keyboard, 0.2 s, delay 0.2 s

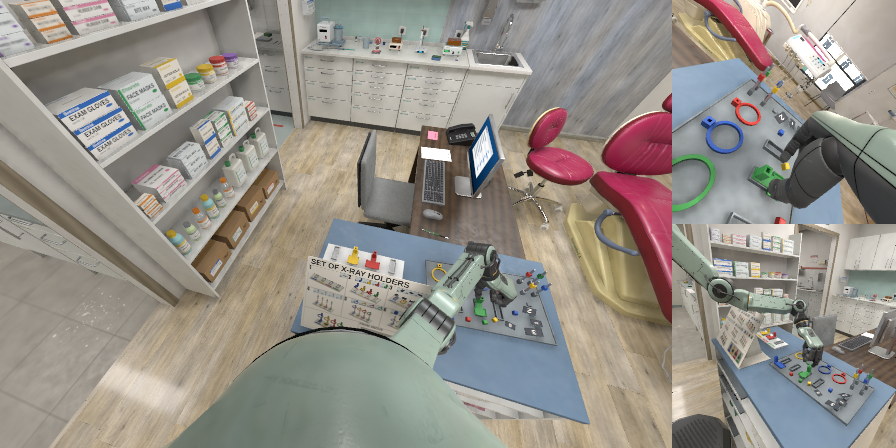R 560 858 357, -3 99 -11, 96 0 -26, 18, tips 20 30 149, 20 82 150, 8 52 89, -13 49 80. Base. Camera 944, 0 77 64, 100 0 0

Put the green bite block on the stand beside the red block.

> d1 f2 w2 x1
